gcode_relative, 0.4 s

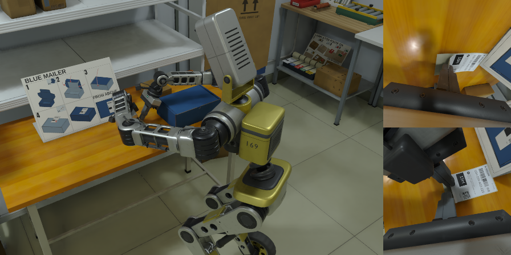R 548 -66 802, 26 45 -85, 87 -49 0, 0. L 577 -37 784, 10 -46 -89, 87 -40 30, 0. Base. Camera -417 1101 1792, 42 -70 -57, -86 -51 0

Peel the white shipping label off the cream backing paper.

T1 G91 G1 X-2.0 Y0.4 Z-34.5 A0.0 B0.0 C0.0 S0.4
T2 G91 G1 X0.3 Y1.9 Z2.0 A0.0 B0.0 C0.0 S0.3
